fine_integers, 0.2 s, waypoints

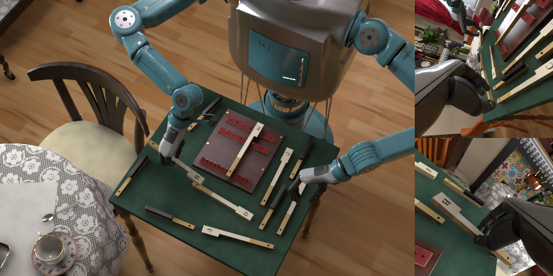R 541 -135 886, -1 -2 -100, 99 -13 0, 7, tips 14 34 125, 20 57 125, 4 57 125. L 481 262 915, 41 2 -91, -32 94 -13, 21, tips 15 -29 124, 21 -65 125, 4 -65 125. Base. Camera 1136 395 2406, -40 -27 -87, -50 87 -4
54107,-13550,88575,23481,20688,-290,746,1427,3420,12462,2009,5678,12500,418,5656,12489,48103,26187,91502,-4747,26802,-798,2125,1533,-2863,12417,2107,-6465,12501,419,-6512,12528,0,0,0

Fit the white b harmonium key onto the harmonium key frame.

49064,-9808,88591,14290,28053,-395,0,1403,4679,12054,1990,4960,12252,449,5065,12239,48083,26162,91614,-4751,26804,-787,2177,1536,-2778,12406,2105,-6487,12506,421,-6520,12524,-13,58,3
